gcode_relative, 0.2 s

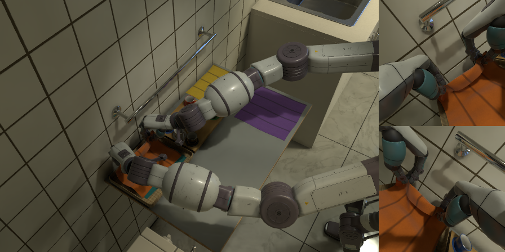R 1008 209 87, 33 0 -94, 94 1 33, 0, tips 22 48 152, 30 67 154, 6 68 153. L 1049 365 99, 29 -14 -95, -85 42 -32, 0, tips 22 -50 152, 29 -69 154, 6 -68 153. Base. Camera 507 987 1278, 24 -58 -78, -94 -35 -2

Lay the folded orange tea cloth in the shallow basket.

T1 G91 G1 X0.0 Y0.1 Z-4.8 A0.2 B0.4 C0.0 S0.0
T2 G91 G1 X0.2 Y0.2 Z-4.7 A0.2 B0.4 C0.0 S0.0
